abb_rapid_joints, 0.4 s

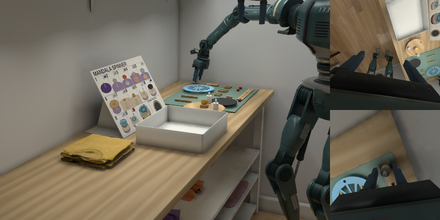R joints 53 90 -125 45 -22 33 -8, 144 -815 44, 11 -24 -96, -92 -40 -1, 42. L joints 128 9 -110 62 -51 97 -132, 507 51 477, 0 0 -100, 0 -100 0, 110. Torso joints 446. Base. Camera 1766 1500 668, -50 -82 -28, -86 52 0
T_ROB_R: MoveAbsJ [53.4,90.0,-124.6,45.1,-22.4,32.6,-8.2], vmax, fine, tool0;
T_ROB_R: g_MoveTo 41.7;
T_ROB_L: MoveAbsJ [127.9,9.5,-110.3,62.1,-51.4,97.2,-131.7], vmax, fine, tool0;
T_ROB_L: g_MoveTo 110.0;
Set_torso [445.7];
Set_base [0.0,0.0,0.0];

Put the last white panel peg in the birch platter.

T_ROB_R: MoveAbsJ [53.4,90.1,-124.5,45.2,-22.4,32.6,-8.2], vmax, fine, tool0;
T_ROB_R: g_MoveTo 1.7;
Set_base [-0.1,0.1,0.0];
